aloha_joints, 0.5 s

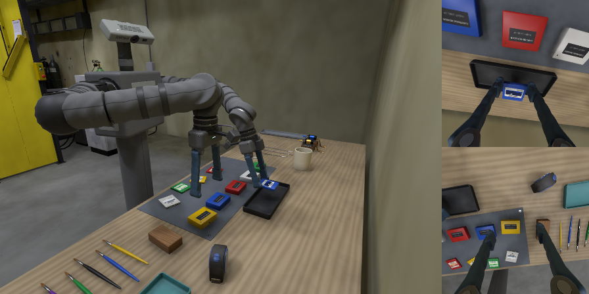R joints 90 60 -84 92 -130 119 6, 547 -390 158, 0 0 -100, -23 -97 0, 96. L joints 92 -13 -109 47 -111 76 -152, 669 -149 69, 32 -8 -94, 23 97 0, 55. Camera 758 -945 471, -28 90 -33, 96 29 0
[1.611, -0.225, -1.898, 0.824, -1.945, 1.325, -2.649, 0.45, 1.574, 1.044, -1.458, 1.614, -2.271, 2.078, 0.098, 0.77]

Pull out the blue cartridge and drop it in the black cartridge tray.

[1.530, -0.257, -1.912, 0.716, -1.948, 1.263, -2.691, 0.59, 1.574, 1.044, -1.458, 1.614, -2.271, 2.078, 0.098, 0.77]
